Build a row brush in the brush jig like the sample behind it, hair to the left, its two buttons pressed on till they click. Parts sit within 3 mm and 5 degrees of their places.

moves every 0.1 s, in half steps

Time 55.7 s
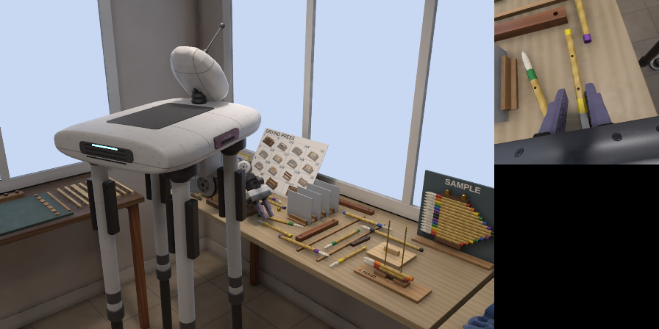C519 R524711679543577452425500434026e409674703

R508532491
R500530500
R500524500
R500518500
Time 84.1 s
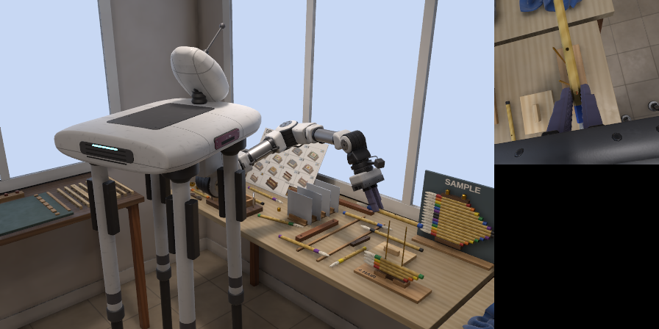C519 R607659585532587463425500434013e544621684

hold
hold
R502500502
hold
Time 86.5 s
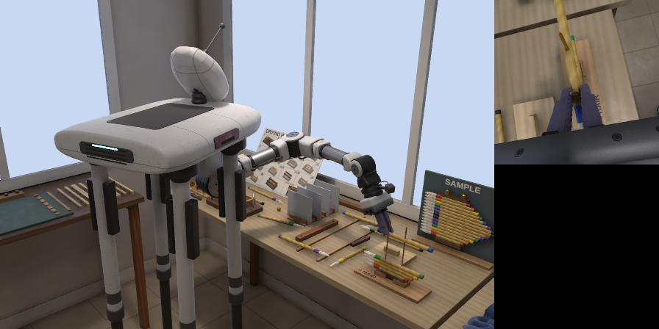C519 R616679584533587463425500433013e548631682

R500594500
R500586500
R500574500500502500500
R500552500
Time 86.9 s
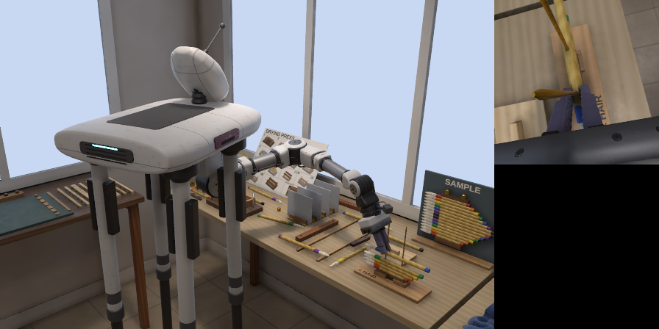C519 R616698584532587463425500434013e549639683

R500534500
hold
R500504500
R500500500
hold
R500500500500500500513
hold
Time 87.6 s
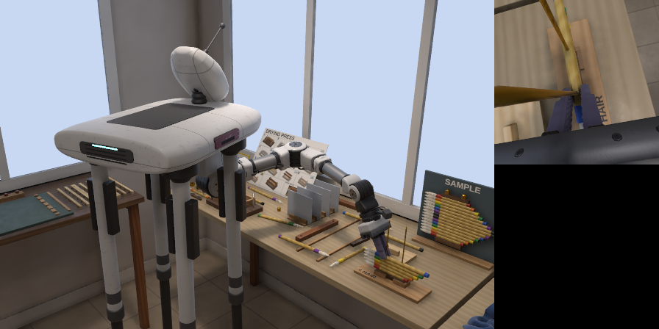C519 R616701584532587463425500434013e550641683

hold
hold
hold
hold
R498498502
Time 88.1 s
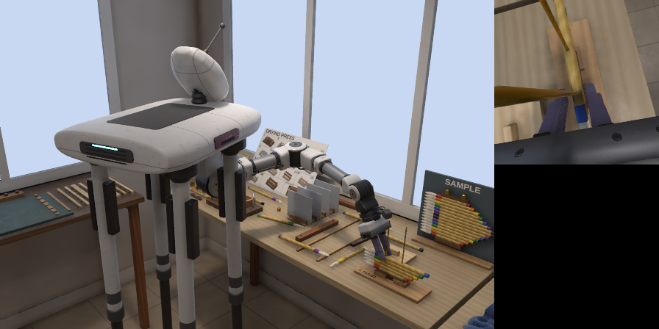C519 R616701584532587463425500434026e550641683

R492490510
R481476521500502500500
R463458531500514500500
R449448538502530500500
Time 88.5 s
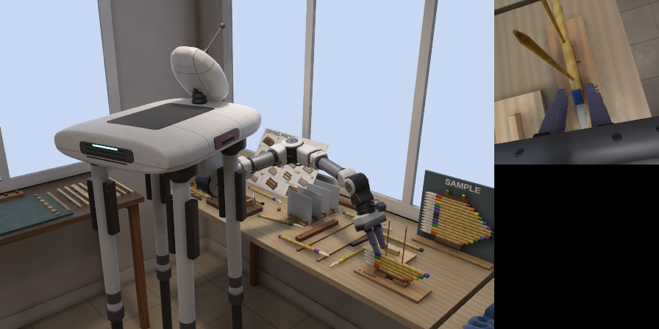C519 R611695589530587461421500439026e547639687

R445450537502550500500
R449458530502564500500
R452466525502572500500
R454470523502574500500
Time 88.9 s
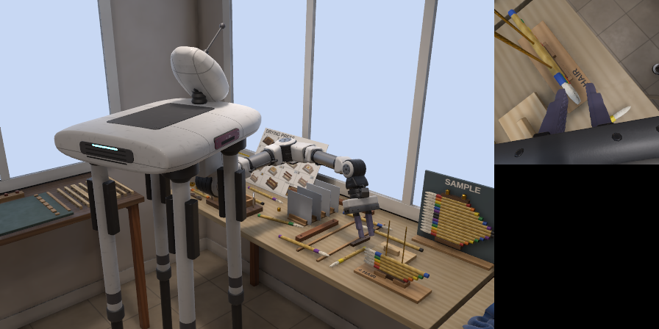C519 R600687595511587453402501479026e541641696

R456476523502574502500
R457480521502574502500
R457484521502574500500
R456488525502574498500
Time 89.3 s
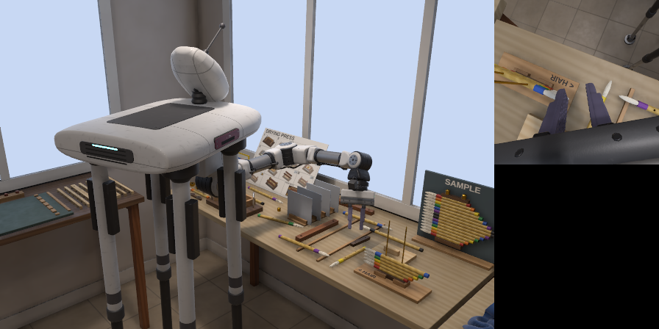C519 R591682600486588455405500530026e542646695

R457492528502574498500
R457498528502574500500
R460502526502574500500
R461508529502572498500
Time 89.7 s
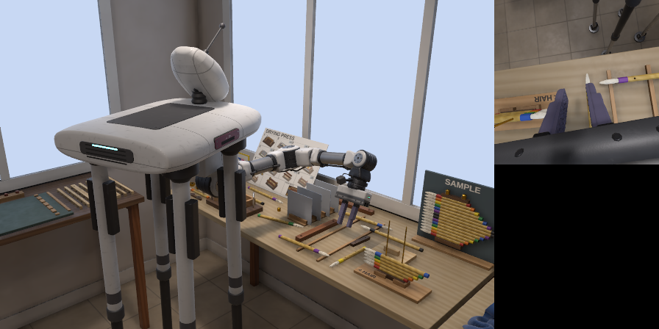C519 R584682605468588466428500569026e545648692

R464512527502572498500e512494482
R463516529502572498500e504464489
R466520527502574498500e501434488
R467522528500574498500e497424487
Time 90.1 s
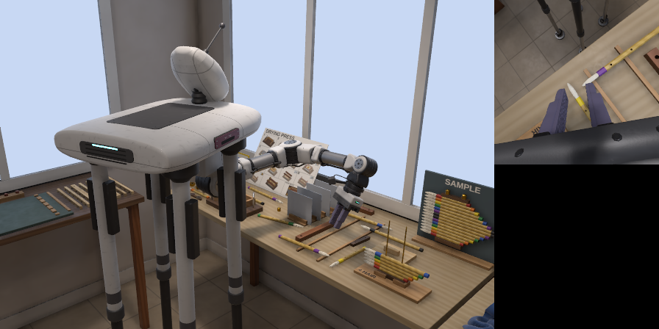C519 R576686612456589490478500597026e546642689

R472524527500574498500e500438482
R471528529500572498500e500450482
R471532529500572498500e501472488
R473534529500572498500e501494496
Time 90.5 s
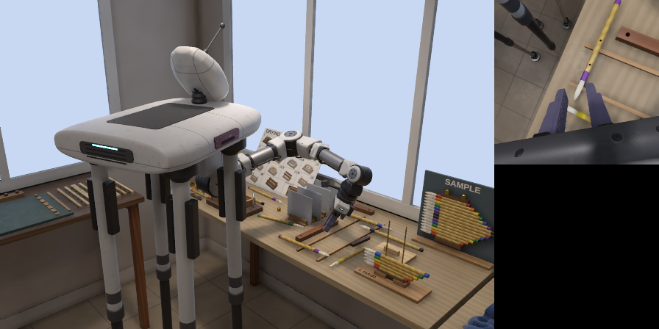C519 R570691618457590513529500596026e546631686

R473538529500572498500e505512497
R474544527500570498500e502512502
R477548524500562500500e498492500
R482550519500550500500e499486496
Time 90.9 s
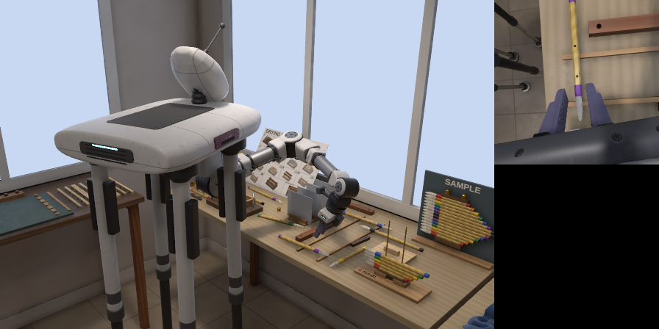C519 R565701623468590530569500573026e546632686

R492542510500530500500e500496498
R497534503
R500520500
hold
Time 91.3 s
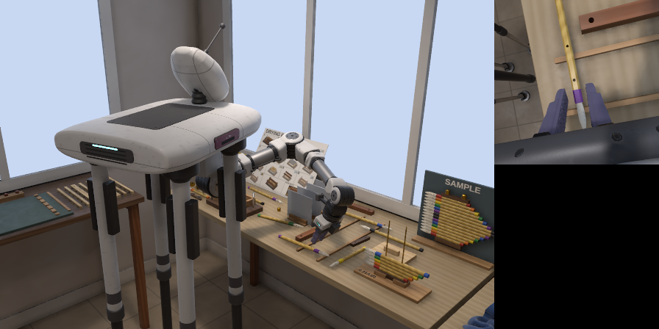C519 R564706624471590533575500566026e547633686

hold
hold
R485512513
R473524523502500500500
R475534519
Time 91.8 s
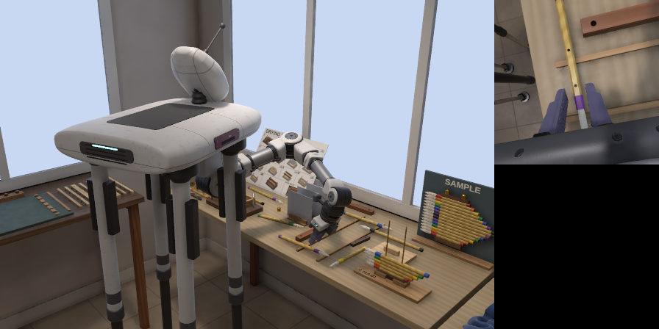C519 R561709626471590533575500566026e545634688

R491536506
R500532500
R500524500
R500516500
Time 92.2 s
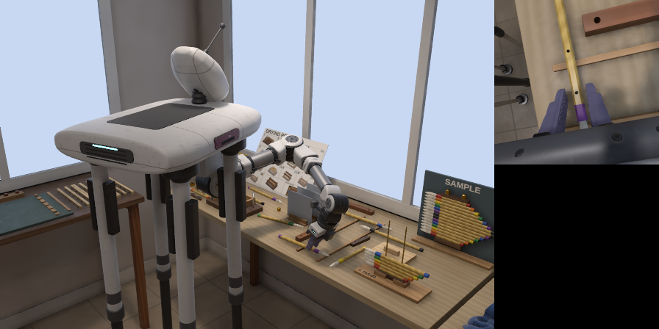C519 R560715627470589534575500566026e546637688

R500510500
hold
R500502500
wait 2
R500500500500500500474
hold
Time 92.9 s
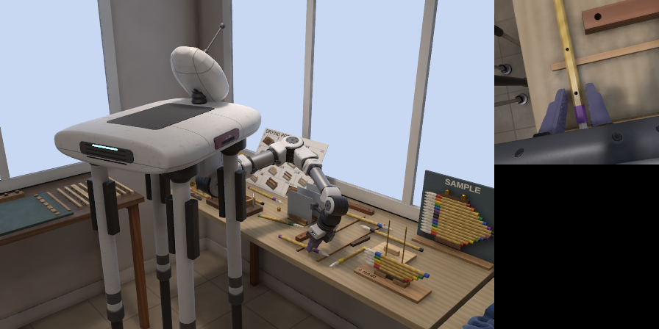C519 R560717627471589534575500566026e546638688

hold
hold
hold
hold
R500496500
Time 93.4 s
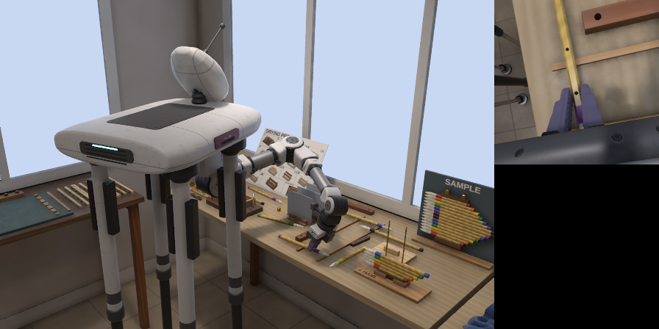C519 R560717627471589534575500566013e546638688

R500482498500498500500
R498466491500494500500
R495448468500474500500
R490436443500452502500
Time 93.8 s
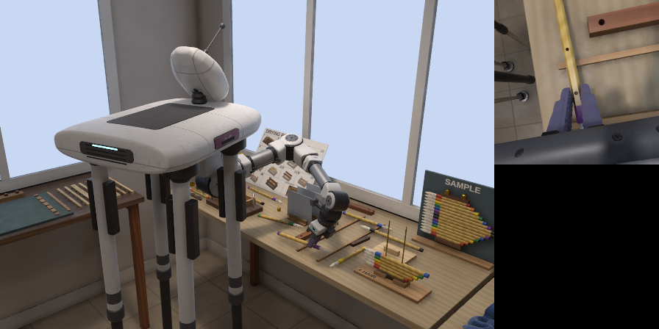C519 R559710625468590531570500572013e546635688

R489438428500436502500e509476475
R489446428500430502500e507478479
R492452431500430502500e503480484
R496456434500430502500e497478493
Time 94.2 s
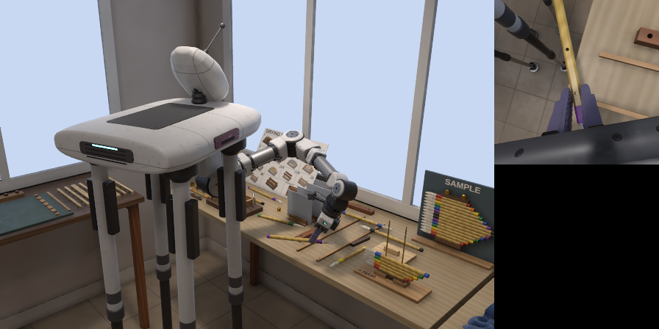C519 R557699610457589514530500595013e547630684

R501458437500430502500e494478499
R504458442500428502500e491478504
R509458447498428502500e488478508
R515460448498430502500e484470509
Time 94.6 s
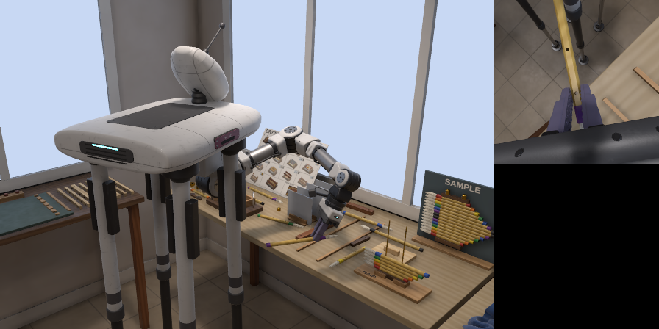C519 R558691599454589494486500599013e546625684

R520460453498430502500e485482513
R524458456498430502500e488496518
R529458461498428502500e486494517
R536460465498428502500e488500518
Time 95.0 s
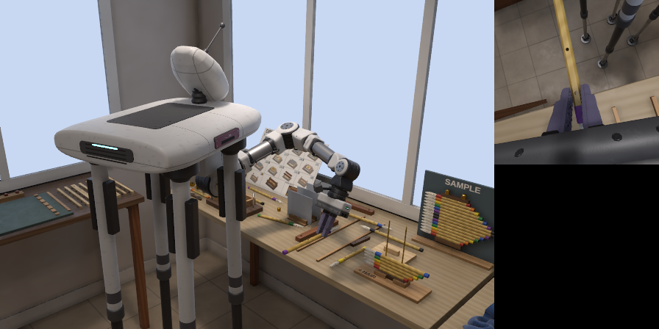C519 R563682589464588469435500576013e543622687

R543460470498430502500e486492516
R546460477498430502500e488498516
R551460482498430502500e489496514
R554462487498430502500e489496512
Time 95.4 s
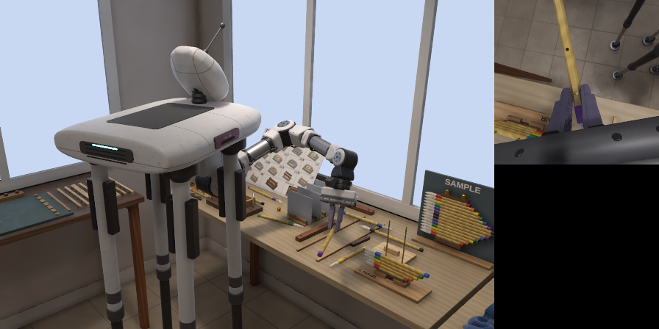C519 R571675584480588456409500541013e540622690

R559462492498428500500e491492506
R560462494498428500500e493492503
R564462497498430500500e502502498
R569462500498430502500e506496491
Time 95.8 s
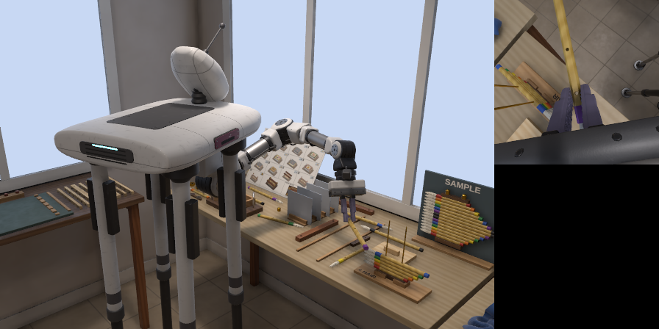C519 R585666582507587452401500486013e539621690

R577462504498430502500e512500484
R582462509498430500500e517502477
R581472511500440498500e516498473
R574484510500452498500e516498473
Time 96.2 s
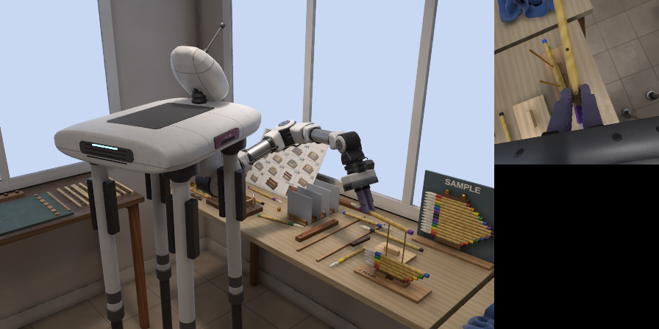C519 R601659584528587459418500443013e542621686

R548504506500472500500e516514483
R520518504e513526497
R504518501e505520505
Re502508502
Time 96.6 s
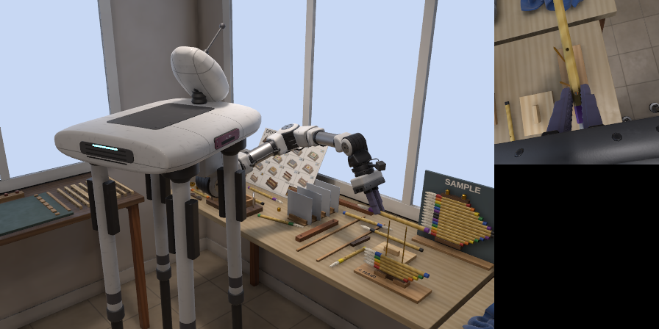C519 R608661584533587463426500433013e545624684

hold
hold
R520504500
R539508500
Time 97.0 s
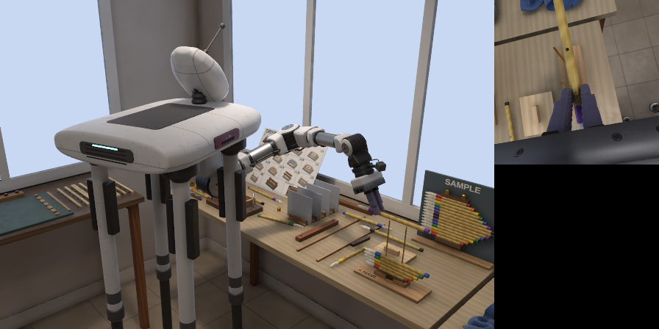C519 R609661584533587463426500433013e545624683

R545512501
R537512500
R522512501
R508512500
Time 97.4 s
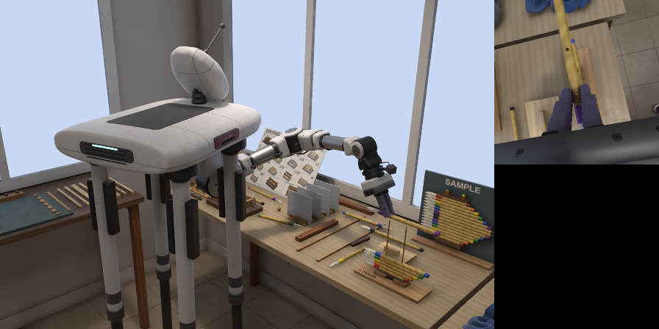C519 R616663584533587463426500433013e548627680

R500510500
R498510500
R500512500
R500512500
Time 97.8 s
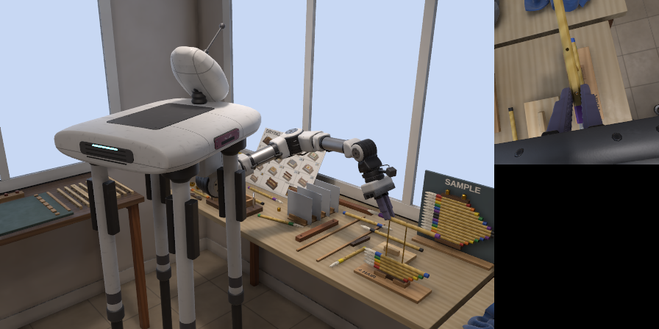C519 R616666584533587463426500433013e548628681

hold
hold
hold
R500518500
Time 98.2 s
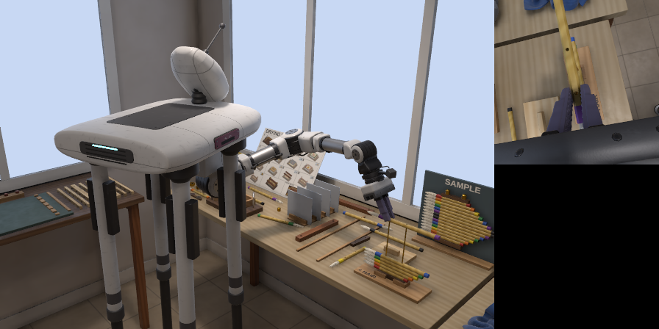C519 R616667584533587463426500433013e548628681

R500540500
R500564500
R500578500
R500586500
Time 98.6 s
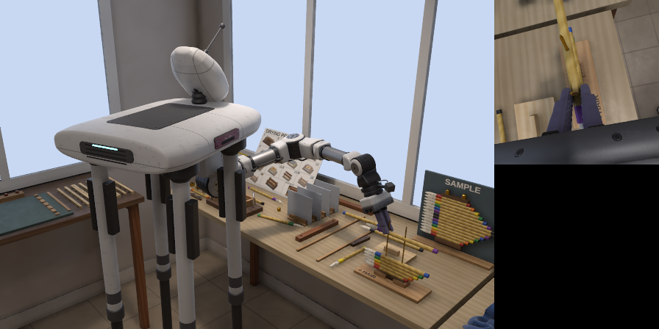C519 R616680584533587463425500433013e549633682

R500586500
R500578500
R500568500500502500500
R500548500
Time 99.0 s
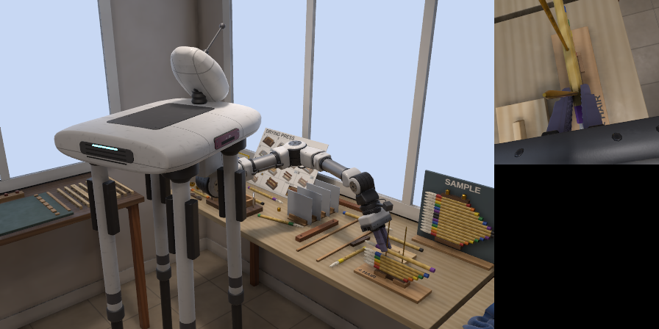C519 R616696584533587463425500434013e550641683

R500530500
R500514500
hold
hold
R500500500500500500513
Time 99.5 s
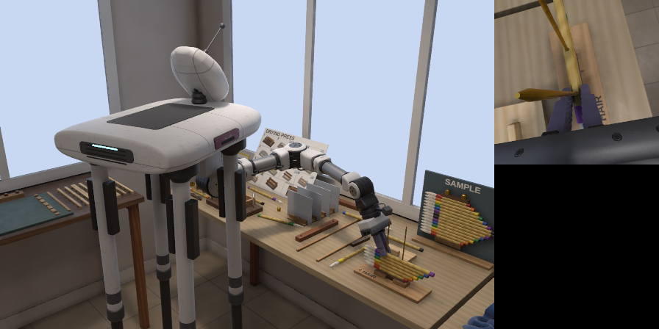C519 R616698584533587463425500434013e550643683

hold
hold
hold
R500498502
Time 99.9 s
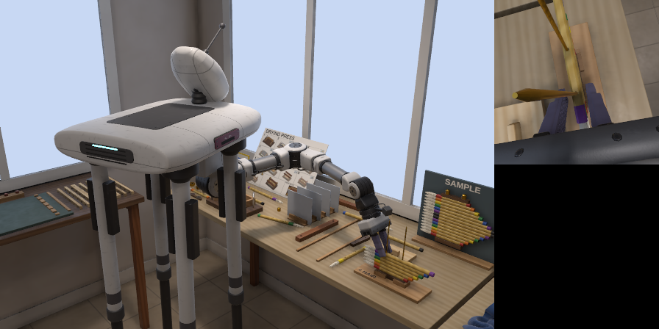C519 R616698584533587462425500434026e550643683

R494488511
R486476526
R486456554
R493444580
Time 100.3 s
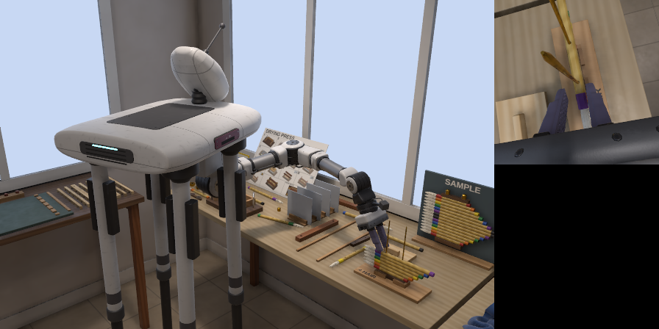C519 R614693589533587462425500434026e547640688

R507440604502498500500
R517446614
R525458622502496502500
R531474625
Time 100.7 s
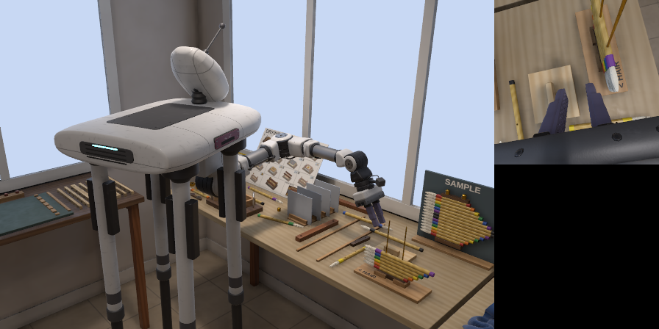C519 R617682612533587464426500433026e537637700

R533496626502496502500
R533516626
R531538621502496500500
R530554617502496502500
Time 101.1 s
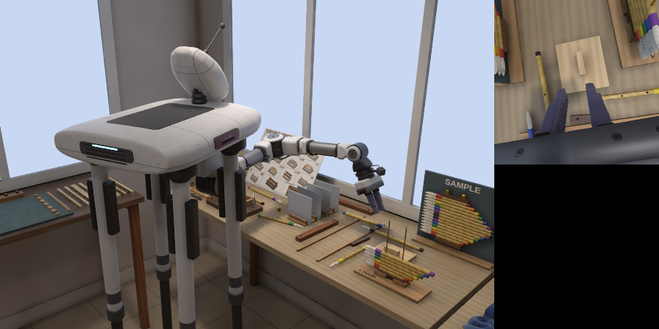C519 R623685637533588465427500431026e530641708

R528566610503496503500
R527574602
R521576582502496500500
R516572559
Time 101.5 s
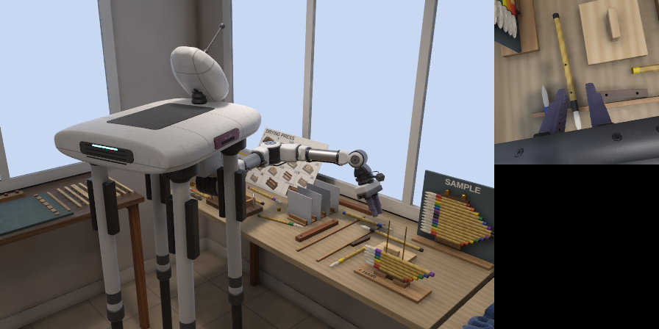C519 R628697656532589467429500430026e526650712

R507554532
R504536511
R500518502
hold
